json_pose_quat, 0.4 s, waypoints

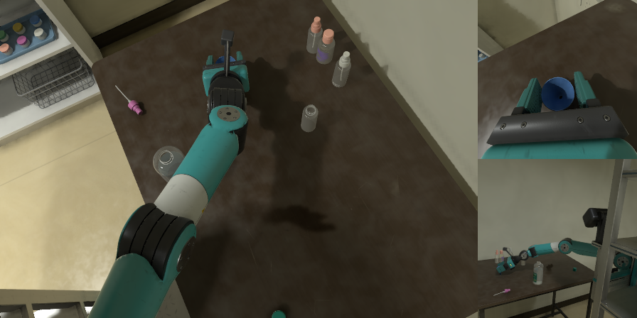R 747 493 51, 30 81 -50, 94 -34 0, 55. Camera 621 -12 807, 6 34 -94, 90 -43 -10
{"arm": {"position": [0.747, 0.493, 0.051], "rotation": [0.287, -0.709, -0.496, -0.410], "gripper": 0.055}}

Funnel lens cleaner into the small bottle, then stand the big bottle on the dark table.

{"arm": {"position": [0.747, 0.492, 0.055], "gripper": 0.041}}
